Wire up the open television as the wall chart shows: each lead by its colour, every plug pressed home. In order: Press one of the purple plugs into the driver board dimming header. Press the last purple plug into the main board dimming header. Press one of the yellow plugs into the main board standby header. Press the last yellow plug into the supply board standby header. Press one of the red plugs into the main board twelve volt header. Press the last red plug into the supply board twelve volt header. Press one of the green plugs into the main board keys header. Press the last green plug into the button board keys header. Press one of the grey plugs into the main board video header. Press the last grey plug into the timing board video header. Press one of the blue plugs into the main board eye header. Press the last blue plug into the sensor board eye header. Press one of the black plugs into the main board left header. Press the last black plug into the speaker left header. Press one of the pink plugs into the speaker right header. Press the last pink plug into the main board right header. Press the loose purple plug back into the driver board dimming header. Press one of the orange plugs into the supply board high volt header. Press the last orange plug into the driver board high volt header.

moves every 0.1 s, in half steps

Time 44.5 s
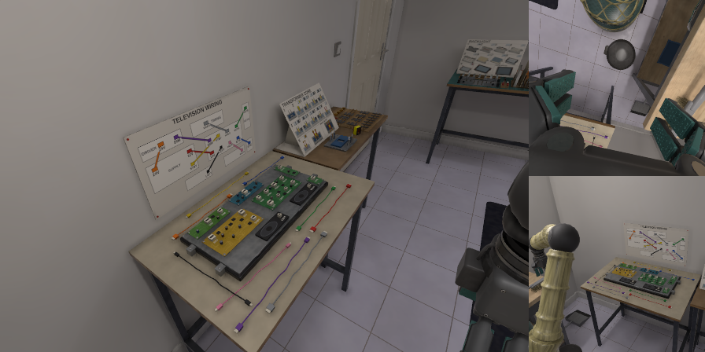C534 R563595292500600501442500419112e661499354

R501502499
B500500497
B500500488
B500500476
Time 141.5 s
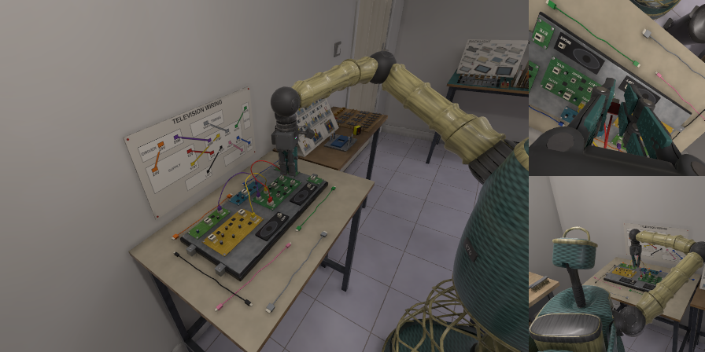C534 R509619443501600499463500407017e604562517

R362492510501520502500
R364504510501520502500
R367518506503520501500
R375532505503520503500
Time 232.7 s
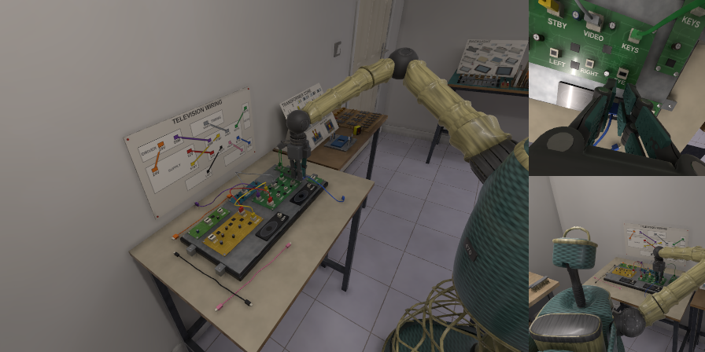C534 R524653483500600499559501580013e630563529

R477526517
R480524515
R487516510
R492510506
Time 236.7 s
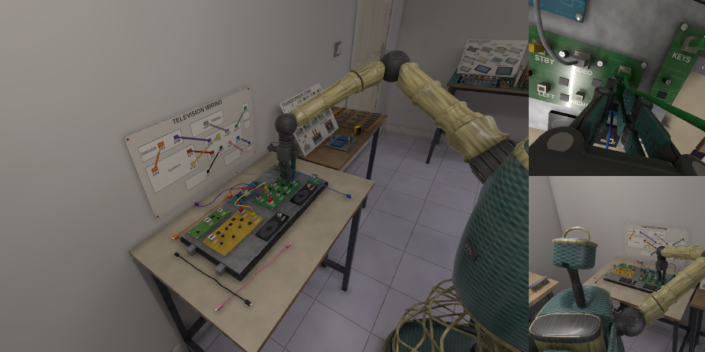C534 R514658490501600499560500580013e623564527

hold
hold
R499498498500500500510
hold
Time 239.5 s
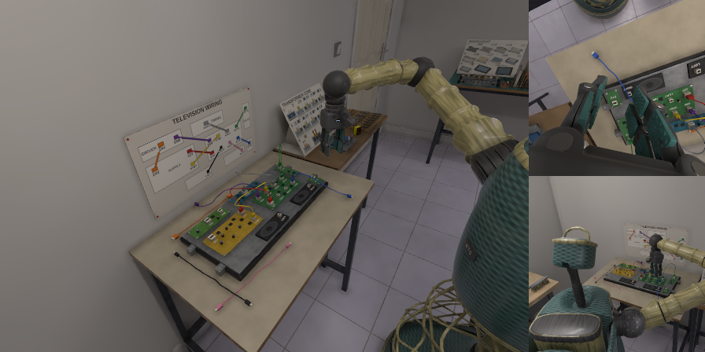C534 R556618470500600500407500464040e654574537

R563504494500406500500
R560510498499406498500
R558524498496412495500
R552546499493422488500
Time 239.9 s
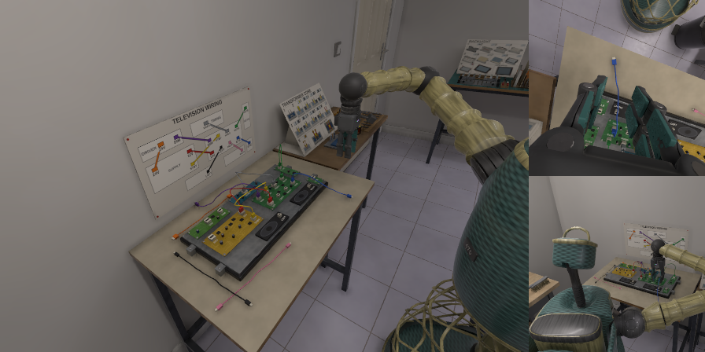C534 R568620469500600500445500417040e663584540

R547568497489442474500
R541582493485466461500
R533590490483484451500e458504499
R523594492484494444500e438500499
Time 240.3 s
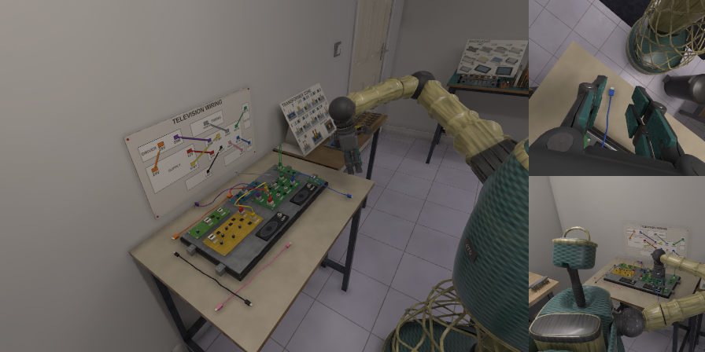C534 R578640468533594491473500404040e660589541

R513590494484500444500e422494493
R503580497485500446500
R499562498487500455500
R496542500492500471500
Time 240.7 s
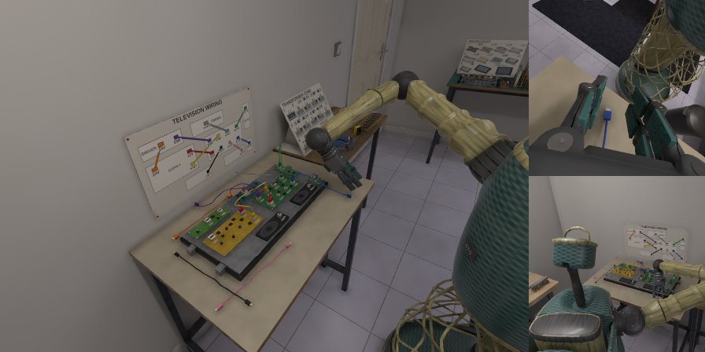C534 R578656468563576482473500404040e643587539

R498522501495500485500
R500506500499500494500
hold
hold
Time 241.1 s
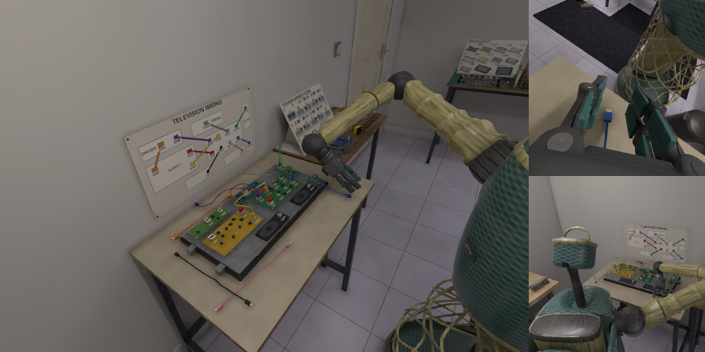C534 R578658468568570481473500404040e639587538

hold
R500504500502498510487
R502508499505496522500
R504512498508492534500
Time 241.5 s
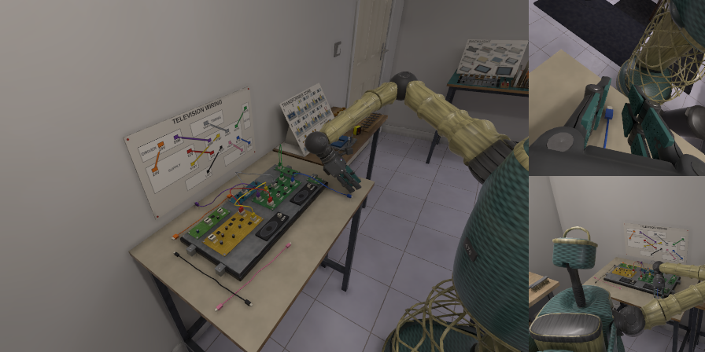C534 R578660468561578484475500403027e642588539

R503514501510488543500
R503516501509490540500
R503514501507492532500
R500520500505494522500
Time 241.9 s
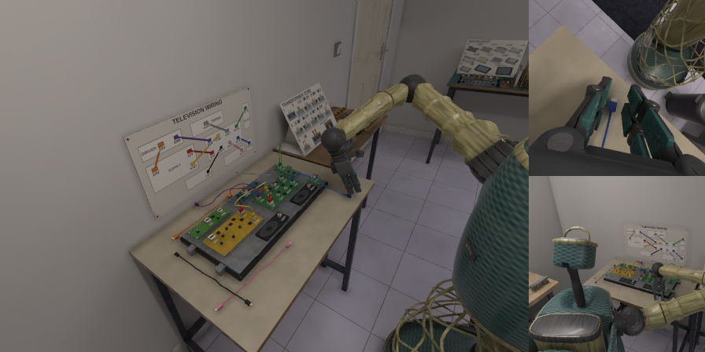C534 R578663468538592494483500401027e653592541

R500526500503498512500
R502526499
R502522499499500503500
R499512498
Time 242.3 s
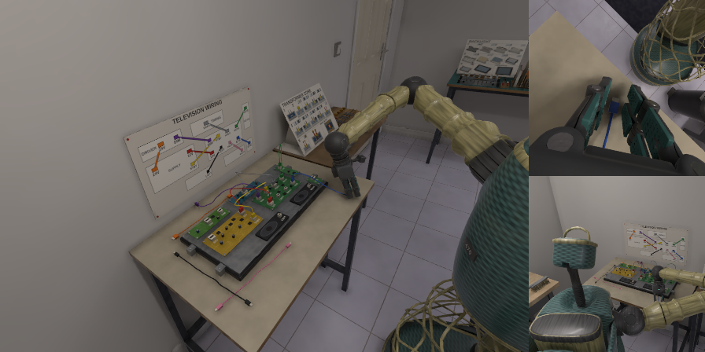C534 R579669469535594494483500401027e655594542

hold
hold
hold
R502500499
R504500498502498499483
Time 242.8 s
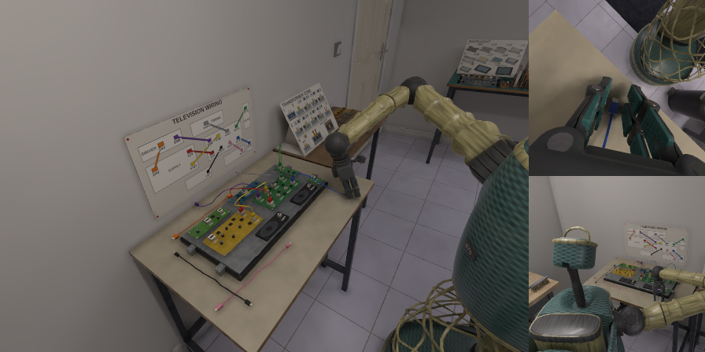C534 R579669469535594494483500401027e655594542

hold
R499500498500500500500
R500500500
R500498500
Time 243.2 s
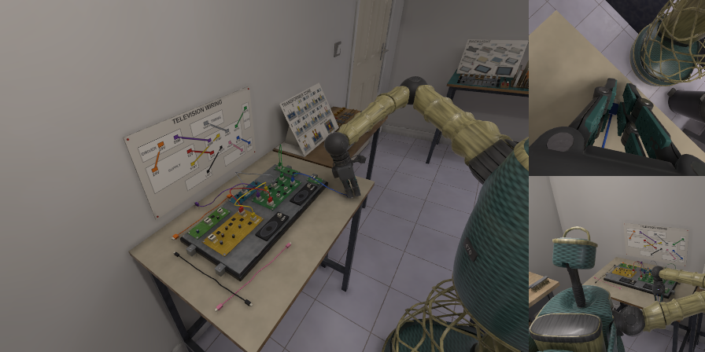C534 R579669469535594494484500401013e655594542

R498486501
R493466503501502502490
R483438510501508508500
R468416521503512516500
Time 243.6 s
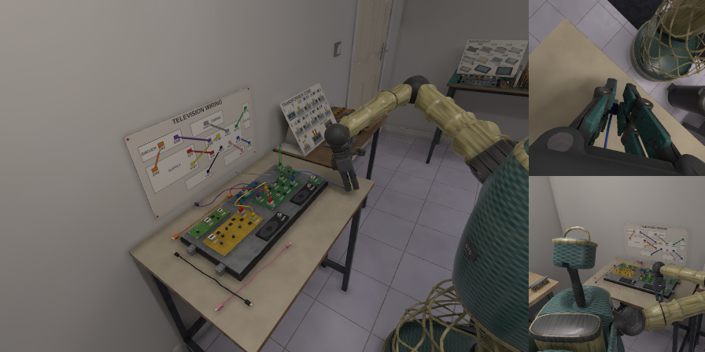C534 R576659470530595494480500402013e657593542

R453404532505518522500
R437398541509522525500
R425396548509522526500
R420396553511522526500
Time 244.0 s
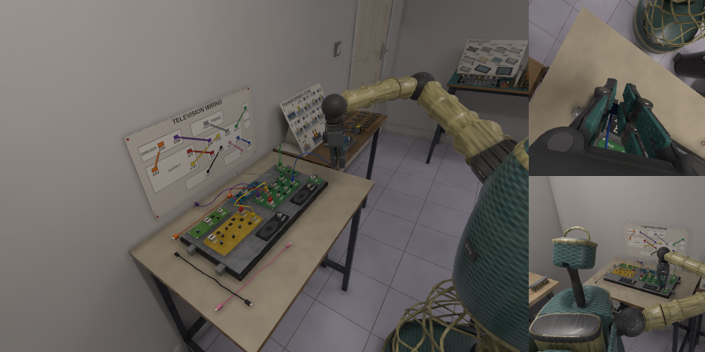C534 R562637480511599496465500406013e661590541

R419402553512524521500
R417414554509524516500
R418452552507524510500
R424496546504522505500e459480492
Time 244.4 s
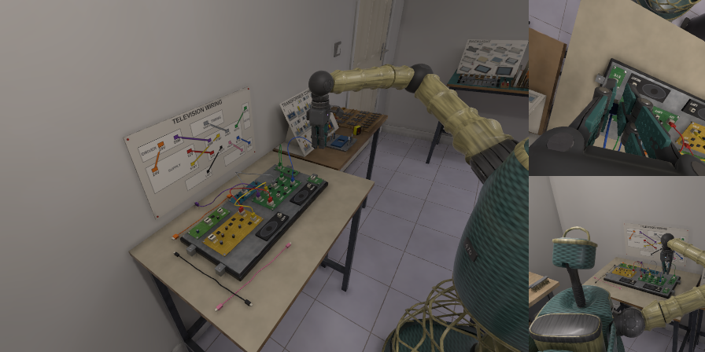C534 R545622491501600500448500414013e655581539

R438542538503518501500
R454574529501516502500
R475590518502510504500
R490594507501504502507
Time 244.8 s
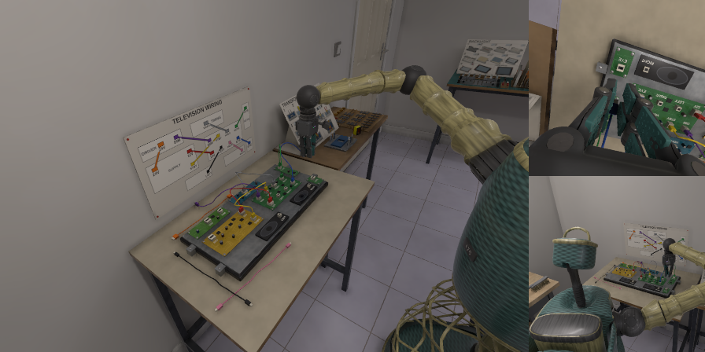C534 R536638497500600500440500420013e649582539

R498586501
R499572498
R501550497
R502530499
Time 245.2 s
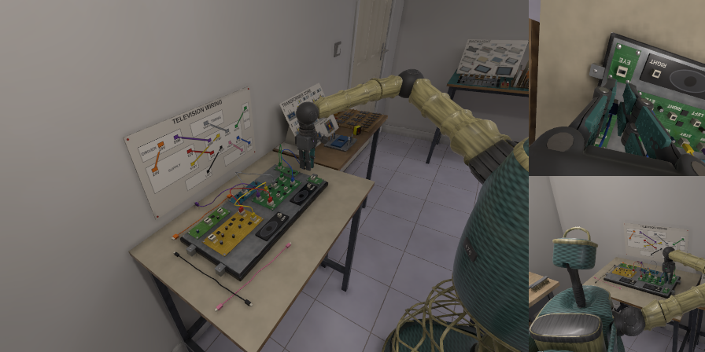C534 R535652497500600500440500420013e648586539

R501514497
hold
hold
hold
R512508493
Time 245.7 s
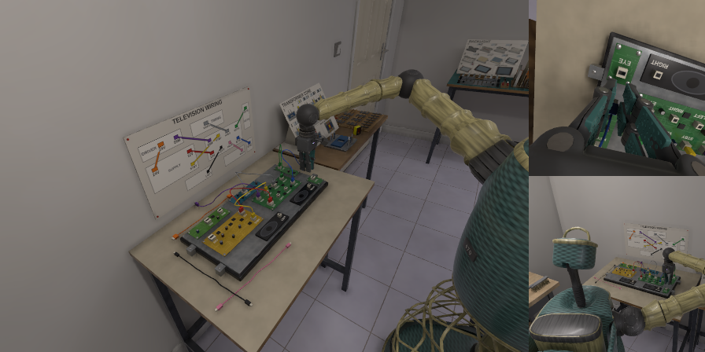C534 R535653497500600500440500420013e648586540

R521518484
R525522482
R523522483
R514516487
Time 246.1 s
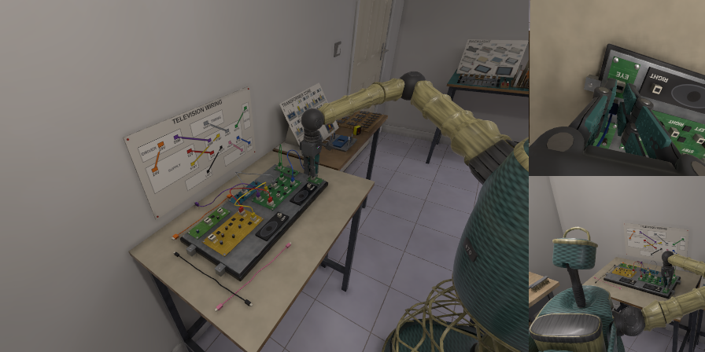C534 R540657494500600500440500420013e651589540

R509510491
R508502492
R509494492
R508490492
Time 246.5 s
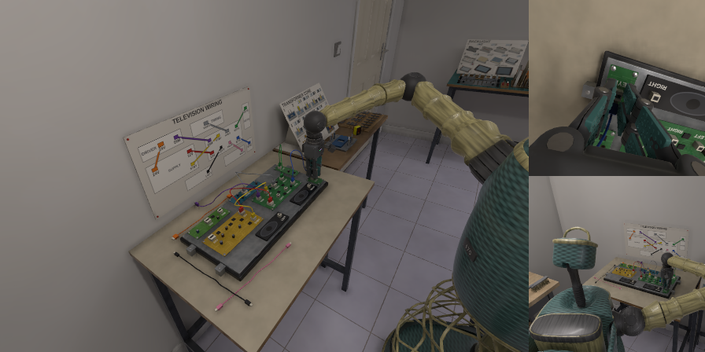C534 R542658492500600500440500420014e652590541

R508492492
R508494492
R508498492
hold
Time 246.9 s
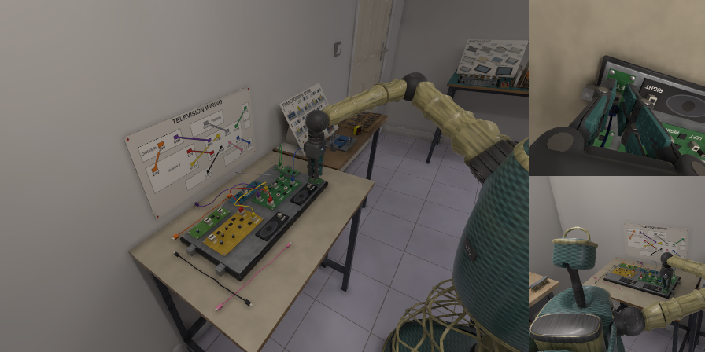C534 R544657491500600500440500420014e653590541

hold
R502500499
hold
hold
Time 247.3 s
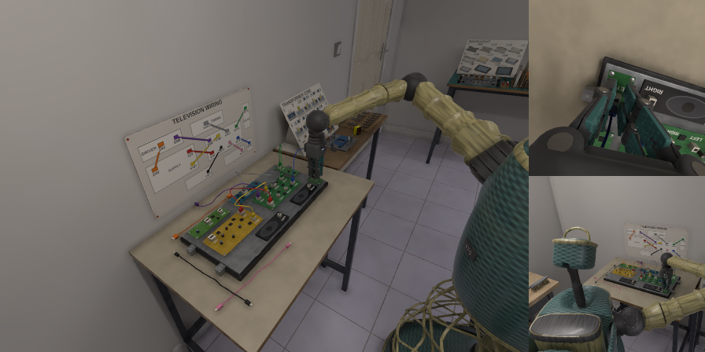C534 R544657491500600500440500420013e653590541

R503498497
R505496496500500500490
R505488496
R503480497
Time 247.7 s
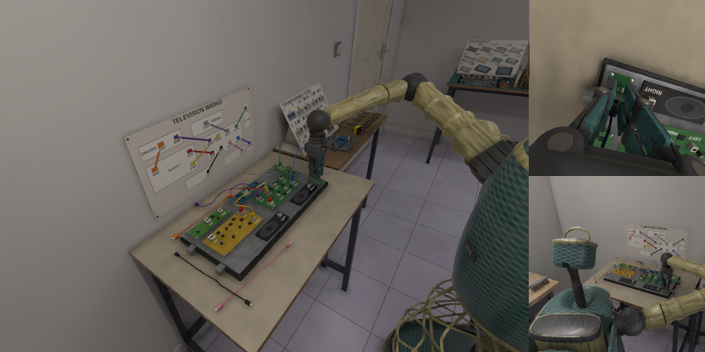C534 R545656491500600500440500420013e654590541

R506484493
R509492490
R509500491
hold
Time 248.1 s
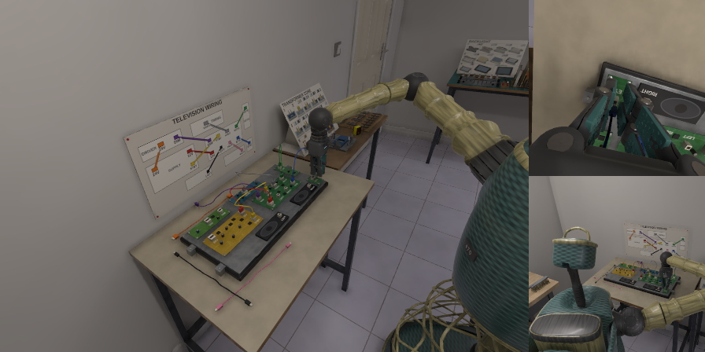C534 R546655489500600500440500420013e655590541

R501502497
hold
hold
hold
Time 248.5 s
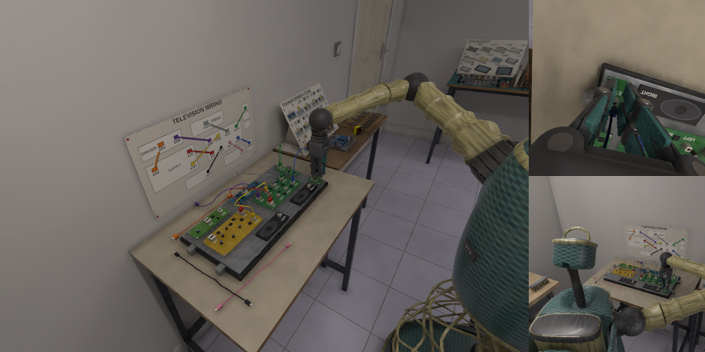C534 R546655489500600500440500420013e655590541

R501506497504500498500
R501514497505500496500
R500518500498500501500
R503520501492502506500
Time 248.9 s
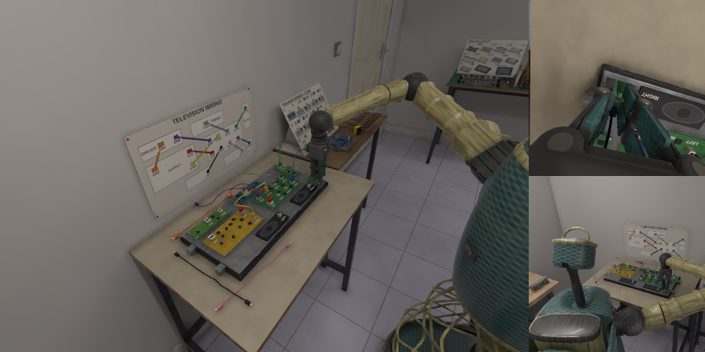C534 R546657489501600501440501420013e654590541

R503520501495500504500
R500518500503500497500
hold
hold
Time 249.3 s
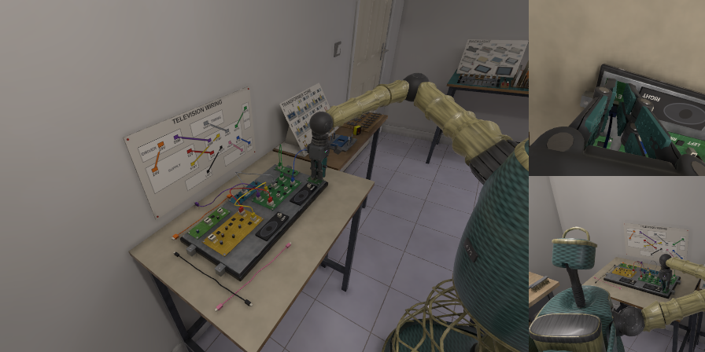C534 R547658489499600501440501420013e655591541

hold
R500504500
R500498500
R500496500
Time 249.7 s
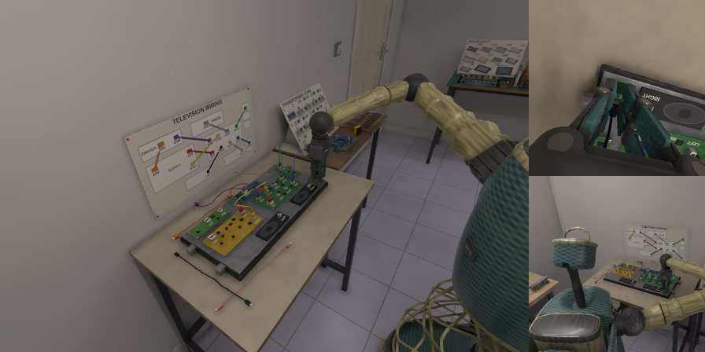C534 R547658489500600500440500420013e655591541

hold
hold
R500496500500500500510
hold
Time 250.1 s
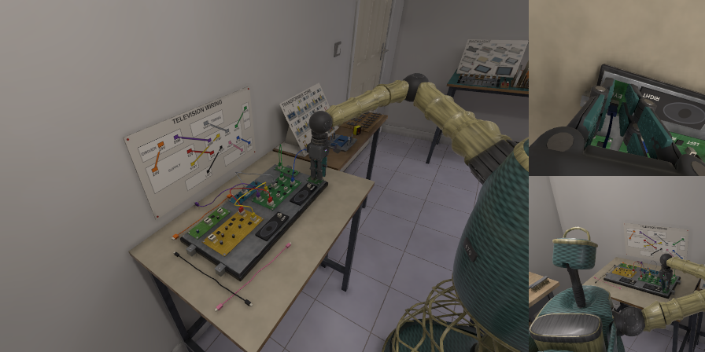C534 R547658489500600500440500420023e655591541

hold
R499500498
R499494498
R499486498
R500470496
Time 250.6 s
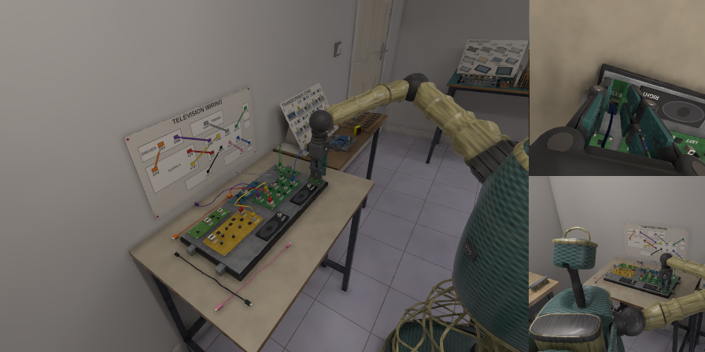C534 R546656489500600500440500420023e655590541

R503450492
R505428487
R505408482e498480496
R497398477500508500517
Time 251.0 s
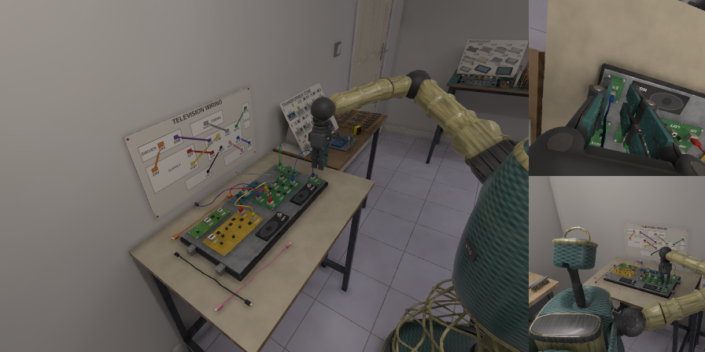C534 R547641487499600500440500420023e656587541

R483398477501522497500
R460410469501542497500
R436430454500566500500
R416452443500582500500
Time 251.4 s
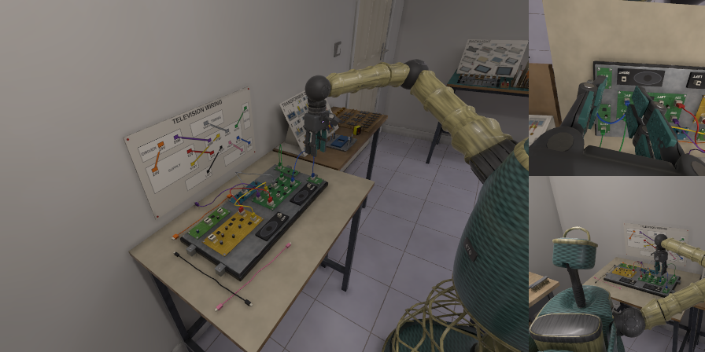C534 R540622480500600500418500443040e646574536

R399472435502590499500
R390488433502594499500
R387498436500594500500
R388500440501594502500e397452434
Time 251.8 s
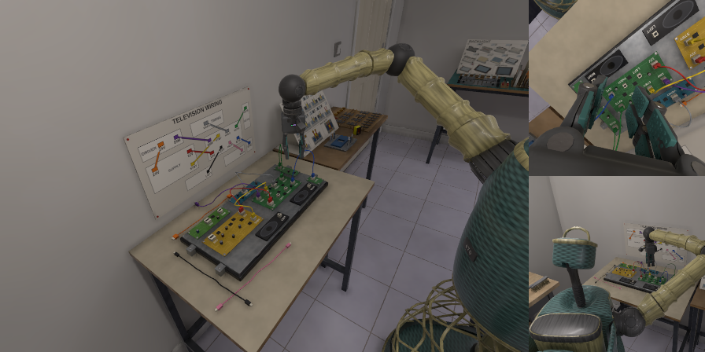C534 R516618466501600500400501509040e622556523

R390502444501594502500
R392502447501594502500
R393502451502594504500
R396500452502594504500
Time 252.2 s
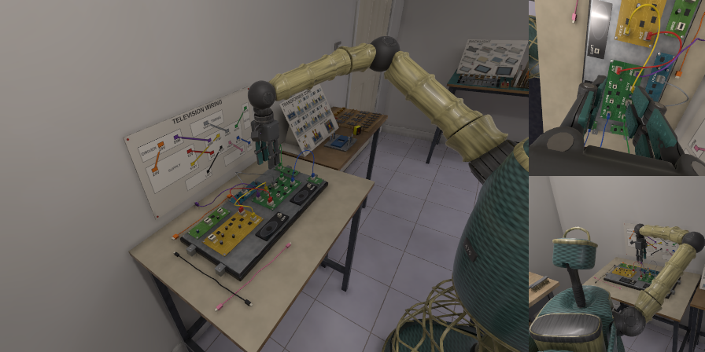C534 R493618454501600500431501573040e600548506

R397502456501596502500
R401502458501594502500
R405502459503594503500
R410500459503594503500
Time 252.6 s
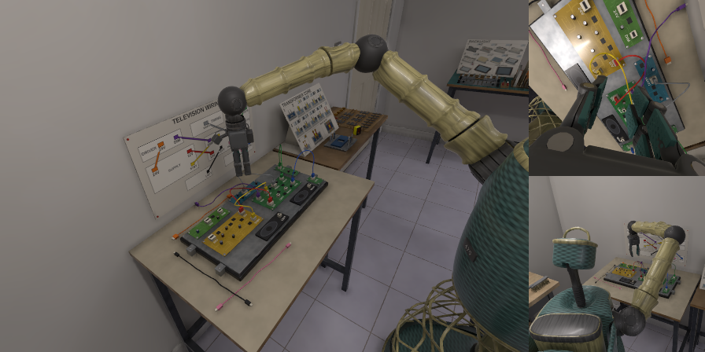C534 R471618444501600500497500600040e582544486

R412500458502592505500
R414500455506578513500
R418496449513558525500
R419494440521536539500
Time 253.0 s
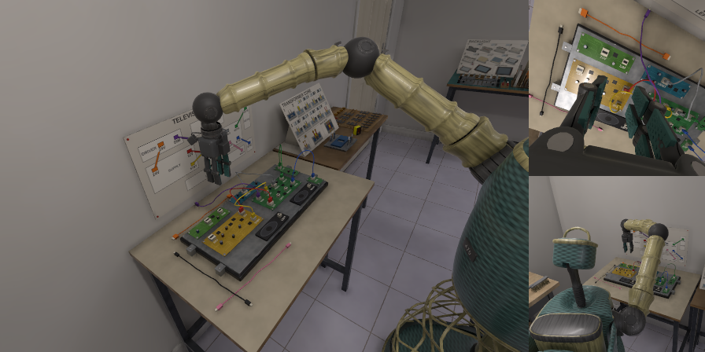C534 R452617434493600505553499585040e569542467

R419498435529516546500
R420516433535504550500
R419542431538500551500e475472373
R419566431534498546500e463494361
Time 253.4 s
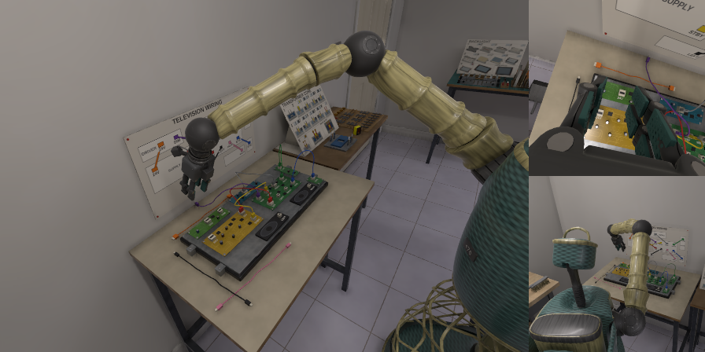C534 R434621419461587529560500580040e563536443

R421586430528496540500
R425600439522498530500
R435608452512498517500
R450602465506498508500
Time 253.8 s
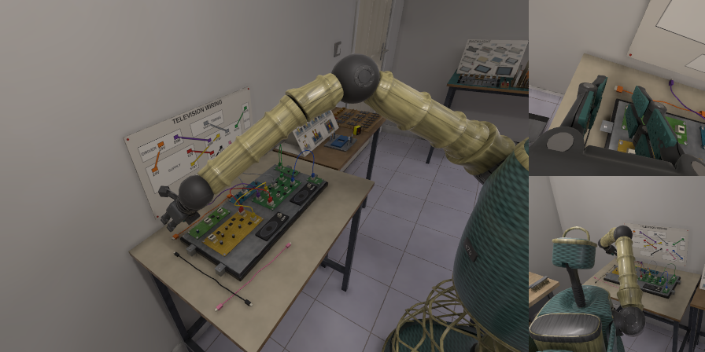C534 R418642405444572541559500581040e551547419

R469590479
R484570489
R495546498
R501526502
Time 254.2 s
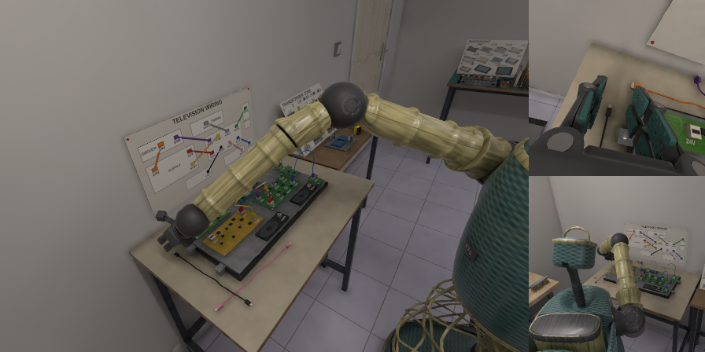C534 R413656402443571542559500581040e545559414

hold
hold
hold
hold
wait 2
